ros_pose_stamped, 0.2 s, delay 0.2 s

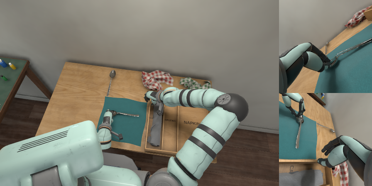R 471 -169 107, 0 0 -100, 57 82 0, 20, tips 13 23 104, 17 56 106, 3 55 105. L 393 32 32, 46 -1 -89, -87 -20 -45, 0, tips 11 -32 104, 15 -43 105, 3 -45 105. Base. Camera 52 -138 985, 47 3 -88, 14 -99 3
right_pose: {position: {x: 0.4707, y: -0.1691, z: 0.1073}, orientation: {x: -0.300, y: -0.954, z: -0.001, w: 0.000}}
right_gripper: {position: 0.0198}
right_thumb: {thumb_x: 0.0125, thumb_y: 0.0231, thumb_z: 0.1043}
right_index: {index_x: 0.0173, index_y: 0.0557, index_z: 0.1056}
right_middle: {middle_x: 0.0030, middle_y: 0.0552, middle_z: 0.1051}
left_pose: {position: {x: 0.3927, y: 0.0322, z: 0.0325}, orientation: {x: -0.753, y: 0.613, z: -0.189, w: 0.147}}
left_gripper: {position: 0.0000}
left_thumb: {thumb_x: 0.0106, thumb_y: -0.0319, thumb_z: 0.1040}
left_index: {index_x: 0.0151, index_y: -0.0427, index_z: 0.1049}
left_middle: {middle_x: 0.0029, middle_y: -0.0449, middle_z: 0.1048}
base: {forward: 0.0000, left: 0.0000, turn_left: 0.000}

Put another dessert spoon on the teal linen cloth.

right_pose: {position: {x: 0.4706, y: -0.1690, z: 0.1073}, orientation: {x: -0.300, y: -0.954, z: 0.000, w: 0.000}}
right_gripper: {position: 0.0199}
right_thumb: {thumb_x: 0.0123, thumb_y: 0.0230, thumb_z: 0.1042}
right_index: {index_x: 0.0173, index_y: 0.0556, index_z: 0.1056}
right_middle: {middle_x: 0.0030, middle_y: 0.0553, middle_z: 0.1051}
left_pose: {position: {x: 0.3926, y: 0.0323, z: 0.0326}, orientation: {x: -0.753, y: 0.613, z: -0.189, w: 0.147}}
left_gripper: {position: 0.0062}
left_thumb: {thumb_x: 0.0107, thumb_y: -0.0291, thumb_z: 0.1042}
left_index: {index_x: 0.0129, index_y: -0.0470, index_z: 0.1049}
left_middle: {middle_x: 0.0025, middle_y: -0.0497, middle_z: 0.1048}
